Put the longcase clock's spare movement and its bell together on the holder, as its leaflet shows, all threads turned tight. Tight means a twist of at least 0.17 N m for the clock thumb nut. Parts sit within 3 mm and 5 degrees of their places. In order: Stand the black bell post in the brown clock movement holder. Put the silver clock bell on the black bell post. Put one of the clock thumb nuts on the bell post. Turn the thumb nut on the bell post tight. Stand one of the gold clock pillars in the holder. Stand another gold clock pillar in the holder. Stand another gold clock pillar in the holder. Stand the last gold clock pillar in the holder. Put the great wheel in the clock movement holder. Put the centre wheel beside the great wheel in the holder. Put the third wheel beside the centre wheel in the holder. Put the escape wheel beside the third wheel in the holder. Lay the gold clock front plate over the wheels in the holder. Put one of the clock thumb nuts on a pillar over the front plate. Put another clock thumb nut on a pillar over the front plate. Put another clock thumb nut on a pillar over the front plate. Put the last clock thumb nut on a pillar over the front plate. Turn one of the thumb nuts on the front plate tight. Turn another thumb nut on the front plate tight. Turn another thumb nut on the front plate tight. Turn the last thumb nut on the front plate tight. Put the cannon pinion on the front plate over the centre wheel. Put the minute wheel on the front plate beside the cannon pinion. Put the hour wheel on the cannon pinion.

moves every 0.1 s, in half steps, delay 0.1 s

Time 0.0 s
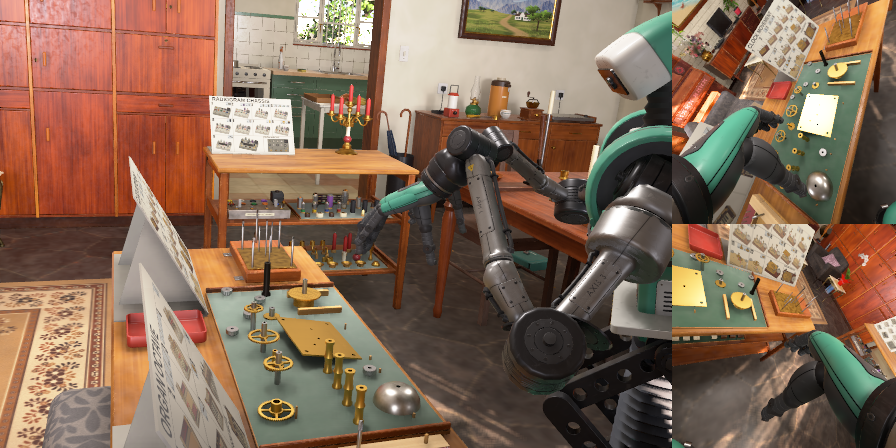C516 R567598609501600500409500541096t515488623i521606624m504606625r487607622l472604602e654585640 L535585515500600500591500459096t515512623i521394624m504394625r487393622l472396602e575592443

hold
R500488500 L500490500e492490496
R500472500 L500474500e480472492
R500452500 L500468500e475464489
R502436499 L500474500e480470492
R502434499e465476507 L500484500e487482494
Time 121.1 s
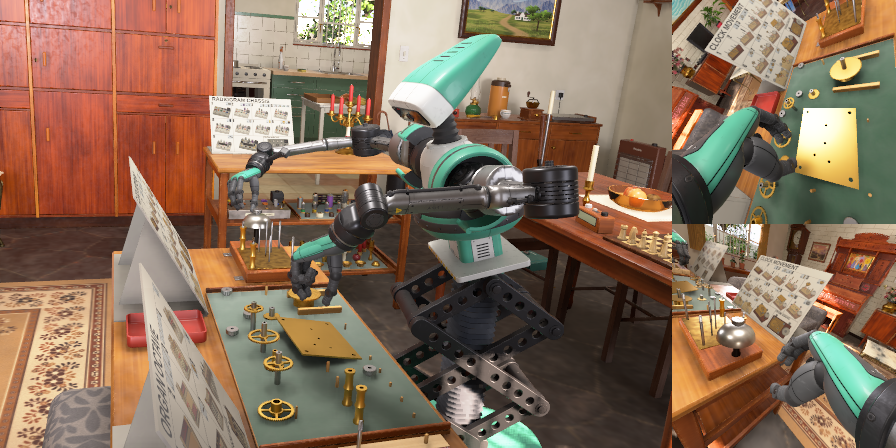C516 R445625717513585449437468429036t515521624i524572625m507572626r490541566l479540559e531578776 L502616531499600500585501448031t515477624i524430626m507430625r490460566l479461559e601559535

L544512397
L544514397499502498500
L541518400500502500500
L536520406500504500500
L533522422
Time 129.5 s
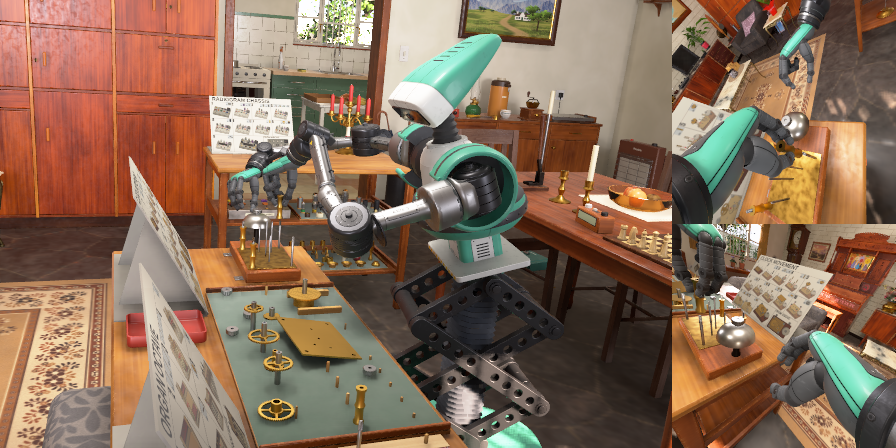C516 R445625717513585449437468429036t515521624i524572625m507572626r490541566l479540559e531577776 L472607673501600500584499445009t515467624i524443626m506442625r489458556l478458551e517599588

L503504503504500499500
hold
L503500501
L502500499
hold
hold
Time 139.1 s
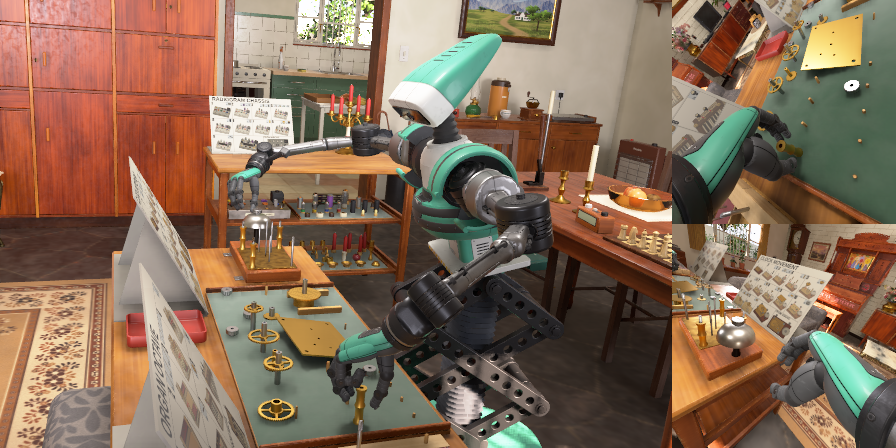C516 R445625717513585449437468429036t515521624i524572625m507572626r490541566l479540559e531577775 L522634480501600500589500454031t515476625i524430626m507430626r490460566l479461559e591573531

Lt500494500i500507500m500506500
Lt500495499i500507499m500506499
Lt500495500i500507500m500506500
Lt500496500i500507500m500506500
Lt500501500i500501500m500503500
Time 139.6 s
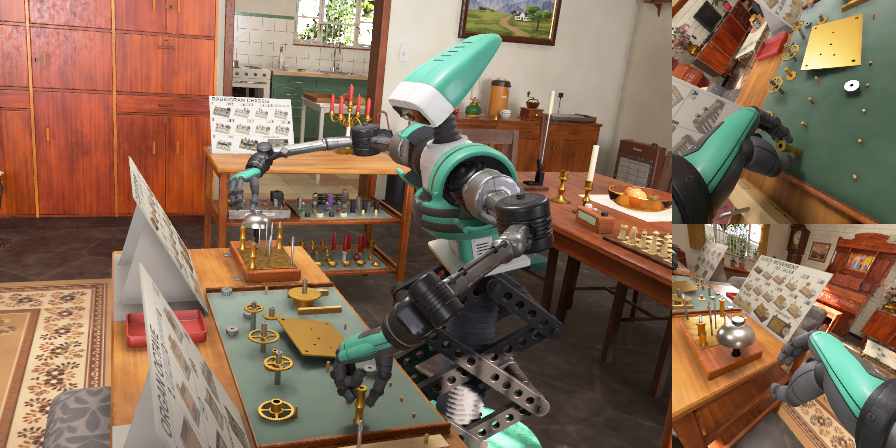C516 R445625717513585449437468429036t515521624i524572625m507572626r490541566l479540559e531577775 L522634481501600501589500454012t515468625i524441626m507440626r490460566l479461559e591573531

Lt501495498i499503498m500502498
Lt501490497i499504498m499503498r500500497l500500498
Lt501489497
L500494500i499505498r500500497l501500497
L500486500m500504498r500500497
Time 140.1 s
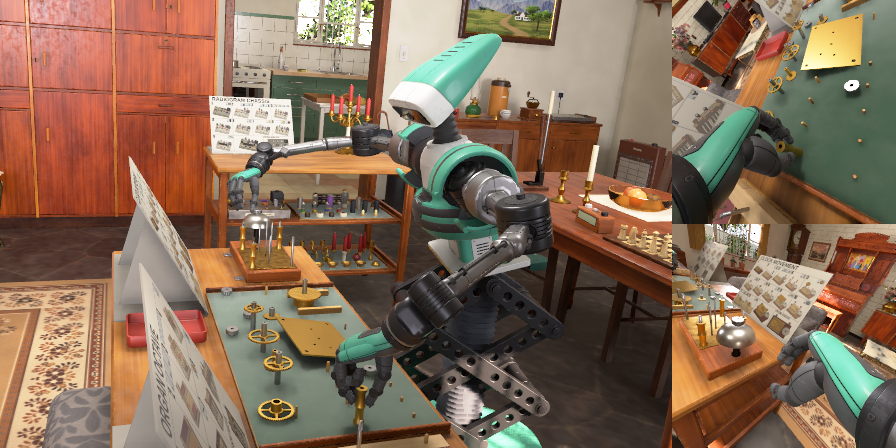C516 R445625717513585449437468429036t515521624i524572625m507572626r490541566l479540559e531577775 L522634480501600501589500454010t515466624i524442626m506441625r490460563l479461558e591573531

L500474500m500505498l501499498
L500466500r500500497l500500498
L499460511
L494458527r500499497l500500498
L489458550
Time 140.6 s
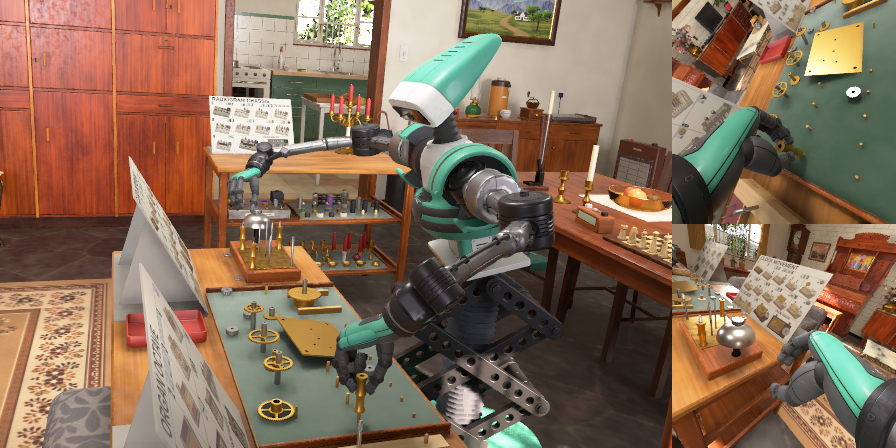C516 R445625717513585449437468429036t515521624i524572625m507572626r490541566l479540559e531577775 L522628481501600500589500454009t515466624i524443625m506441625r490460560l479461554e592571531

L482462573r500499497l500499498
L480466593
L477472604
L477476609t500492498r500499499l500499499
L475480609501502502500
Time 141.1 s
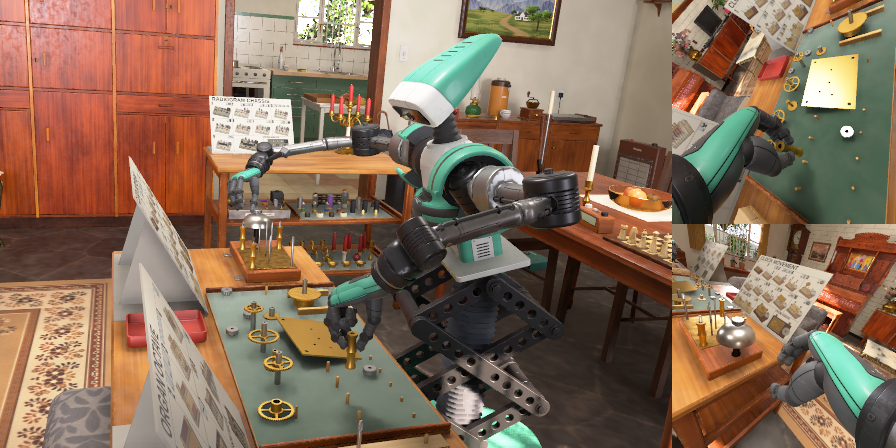C516 R445625717513585449437468429036t515521624i524572625m507572626r490541566l479540559e531577775 L516619503501600500589499454009t515467624i524443625m506441625r490459557l478459552e605559535

L473482610
L474482612
L475484611500500500500
L475484611e503474510
L475486611
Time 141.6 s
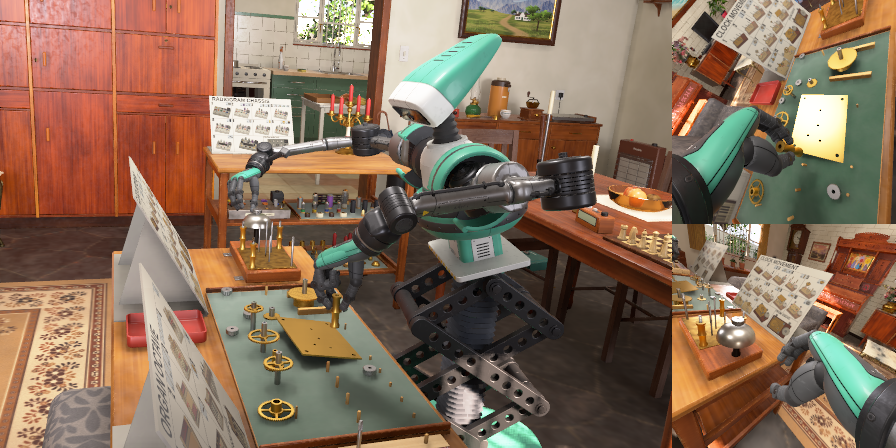C516 R445625717513585449437468429036t515521624i524572625m507572626r490541566l479540559e531577775 L510615529501600500589499454009t515467624i524443625m506441625r490458556l478459551e609554538

L475486609
L475484609
L475484609
L475486611e468494494
L475486611t499491497i499504499r499499500
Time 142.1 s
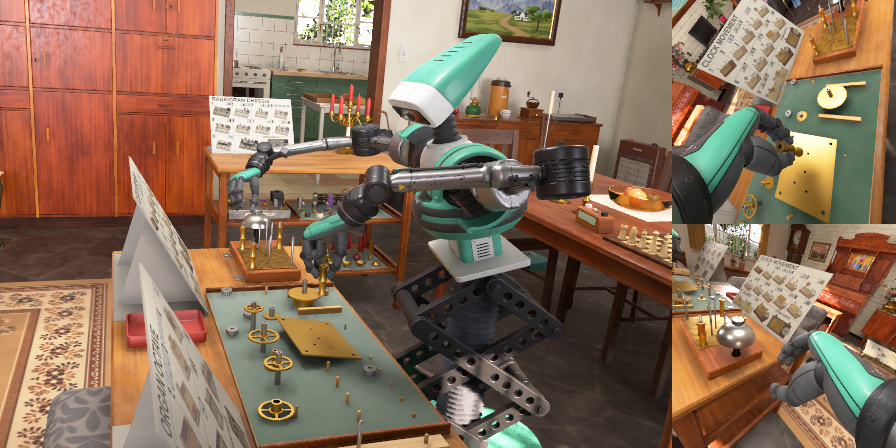C516 R445625717513585450437468429036t515521624i524572625m507572626r490541566l479540559e531577775 L503611558501600500589499454009t515467624i524443625m506441625r490458556l478459551e605550538

L475486609
L474484607
L478486600e428560473
L481486578503498501500e439544482
L484488560e454484502
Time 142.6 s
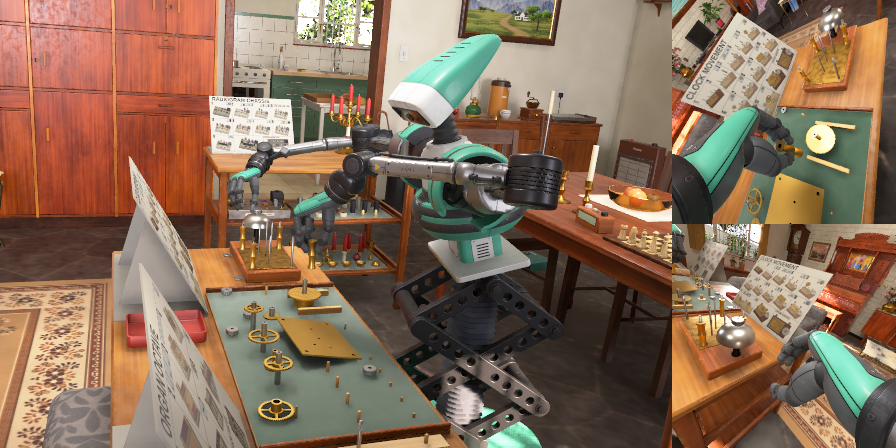C516 R445625717513585450437468429036t515521624i524572625m507572626r490541566l479540559e531577776 L497608586502600499588498453009t514466624i524442625m506441625r489457556l478459551e591557533

L485488557e460432519
L481486578e449402538
L477486598
L475488611
L474486614
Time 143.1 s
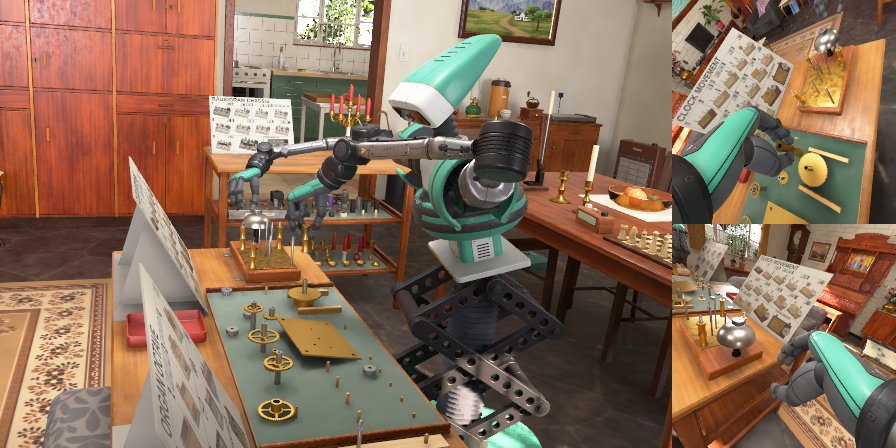C516 R445625717513585450437468429036t515521624i524572625m507572626r490541566l479540559e531578776 L492605605501600499589498454009t514466624i524443625m506441625r489457556l478459551e576540540

L475490611e419438573
L477494609e416472559
L479498595e421498543
L481504578e432514531
L485508551e450516521
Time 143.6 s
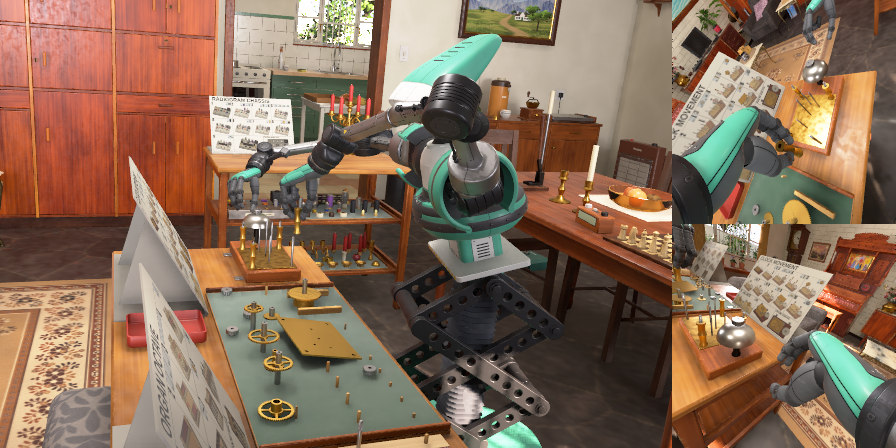C516 R445625717513585449437468429036t515521624i524572625m507572626r490541566l479540559e531577776 L486604632502600499589498454009t514466624i524443625m506441625r489457556l478459551e555527557

L493516530e466514511
L498514513e482512502
Le490514495
hold
Le496514489
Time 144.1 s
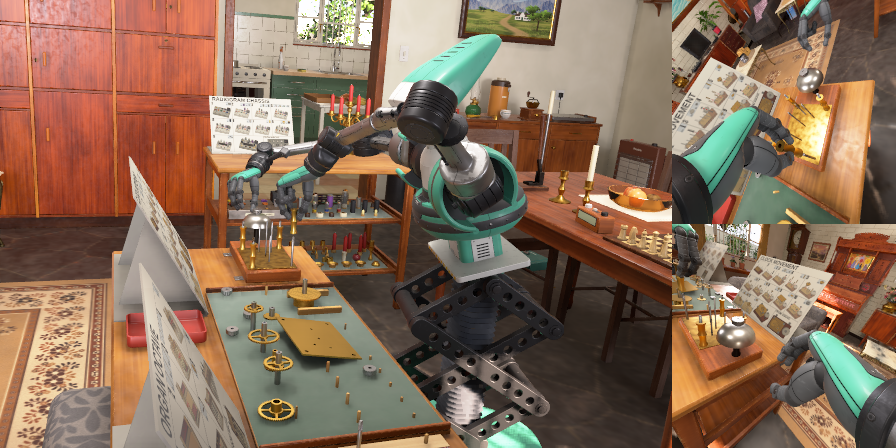C516 R445625717513585449437468429036t515521624i524572625m507572626r490541566l479540559e531578776 L484607640501600499589499454009t514466624i524443625m506441625r489457556l478459551e546531559

hold
L499500498
hold
hold
L503502501501500502500
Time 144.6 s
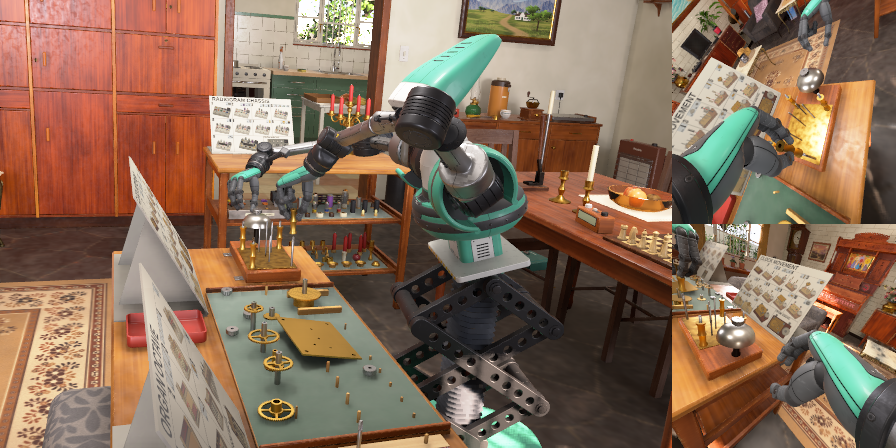C516 R445625717513585449437468429036t515521624i524572625m507572626r490541566l479540559e531577776 L484607640501600500589499454009t514466624i524443625m506441625r489457556l478459551e546533558

L504502501502500506500e499510492
L504502501e496516489
Le494518489
L500500500498500501500e494516494
Le494514494
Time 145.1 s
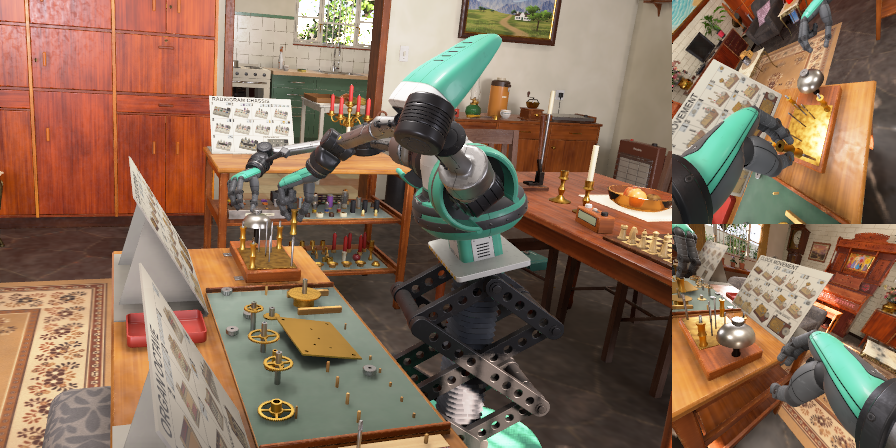C516 R445625717513585449437468429036t515521624i524572625m507572626r490541566l479540559e531577775 L484608640498600500589501454009t514466624i524443625m506441625r489457556l478459551e545535556

hold
hold
hold
hold
L502500499
hold
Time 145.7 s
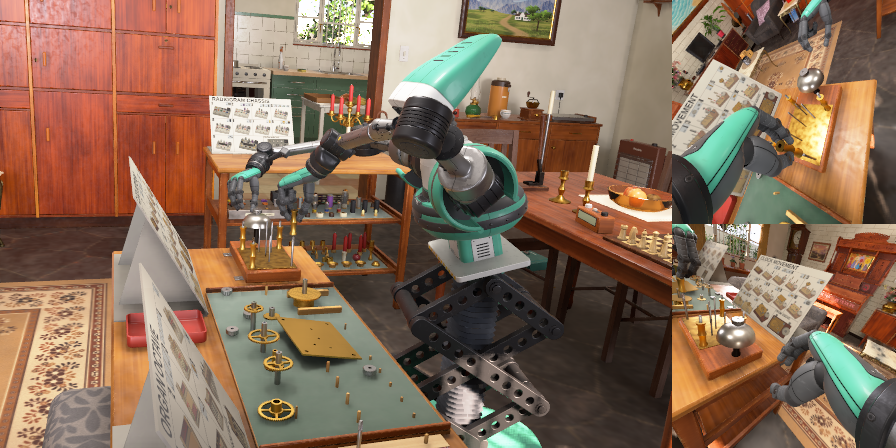C516 R445625717513585449437468429036t515521624i524572625m507572626r490541566l479540559e531577775 L484608640498600499589501454009t514466624i524443625m506441625r489457556l478459551e544537556

L502502499
L502504499
L500506500
L500504500
L501504502
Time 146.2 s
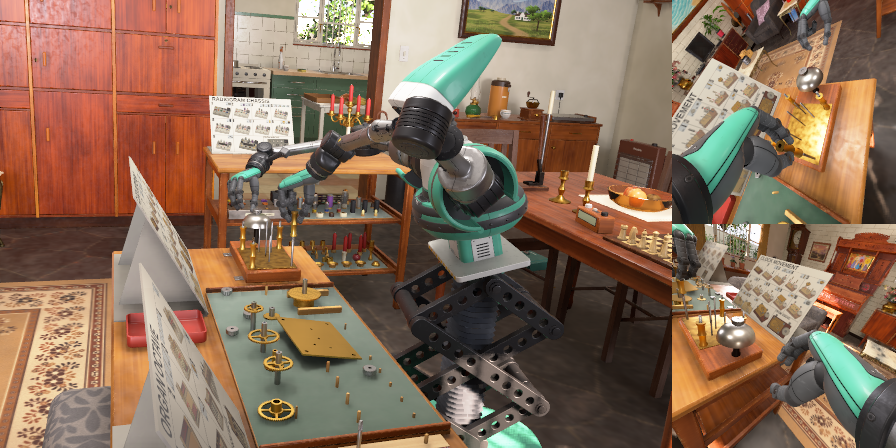C516 R445625717513585449437468429036t515521624i524572625m507572626r490541566l479540559e531577775 L484609640498600499589501454009t514466624i524443625m506441625r489457556l478459551e544537555

L503504501
L502506499
L500506500
hold
hold
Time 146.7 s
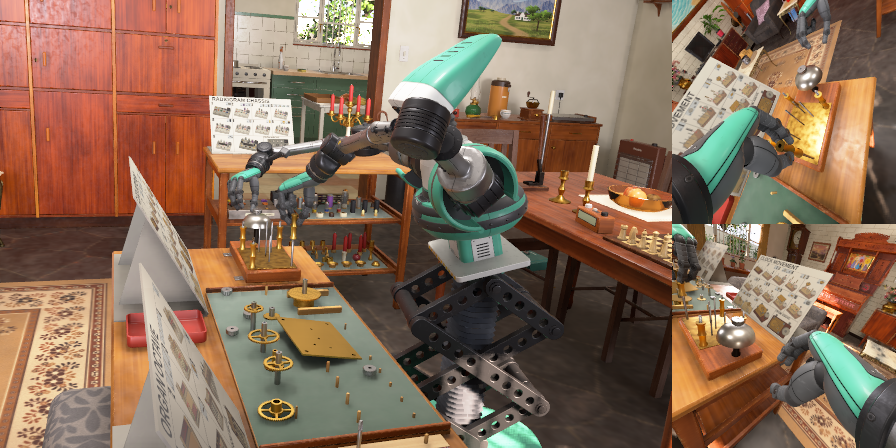C516 R445625717513585449437468429036t515521624i524572625m507572626r490541566l479540559e531577776 L484611640498600499589501454009t514466624i524443625m506441625r489457556l478459551e544538556

hold
L502514499e492518494
L500530500e484534489
L499542498e481534494
L499540498
L503540501
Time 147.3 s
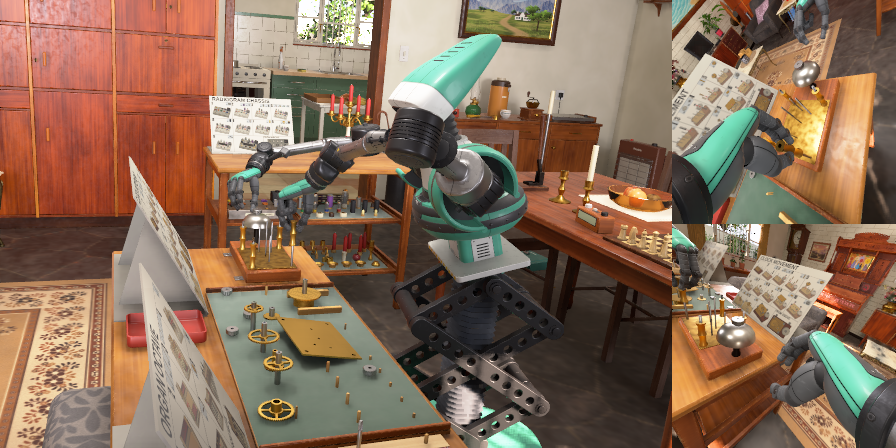C516 R445625717513585450437468429036t515521624i524572625m507572626r490541566l479540559e531577776 L484617640498600499589501454009t514466624i524443625m506441625r489457556l478459551e540544555

L503540501
L500540500
L500538500
L500526500
L500514500
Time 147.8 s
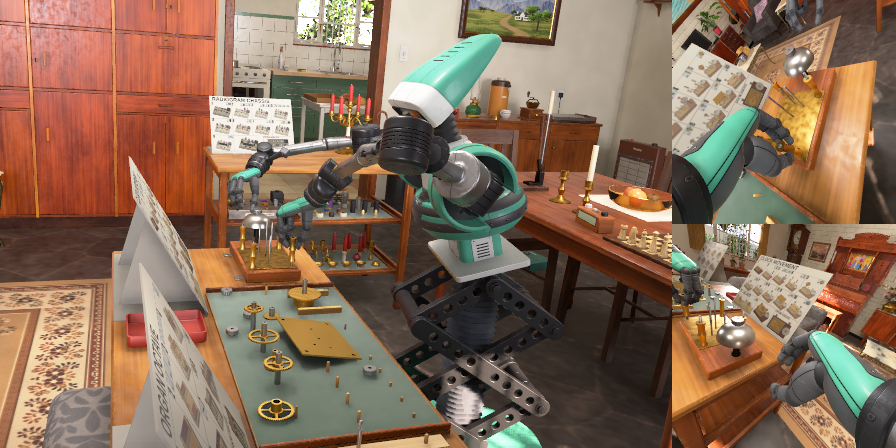C516 R445625717513585449437468429036t515521624i524572625m507572626r490541566l479540559e531577776 L484627640499600499589501454009t514466624i524443625m506441625r489457556l478459551e537547556

L500506500
hold
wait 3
Lt500496499i499503499m500503499
Lt500501500i500501500m500501500
Li500499500m500499500
